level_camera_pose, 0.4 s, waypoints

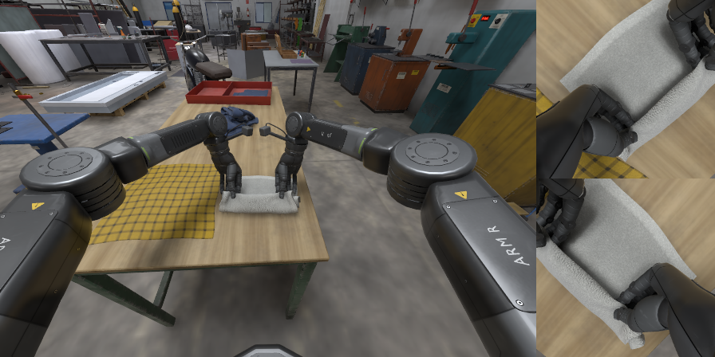R 44 426 393, -6 64 -76, -23 74 64, 1, tips 17 40 125, 22 56 127, 2 55 125, -12 46 120, -28 49 109. L -109 426 393, 7 64 -76, -22 -73 -64, 3, tips 17 -38 125, 21 -56 126, 4 -56 125, -12 -49 122, -28 -51 109. Base. Camera 1268, 0 67 74, 100 0 0
R511606348494564424477574564001t500500500i500500500m500500500r500500500l500500500 L473607348507564424478427436003t500500500i500500500m500500500r500500500l500500500 B500500500

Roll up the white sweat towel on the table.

R511609350494568427477571567000t505545473i496470485m502488493 L473609350507568427477430433000t505458475i498526487m501512494r499500499 B500501500
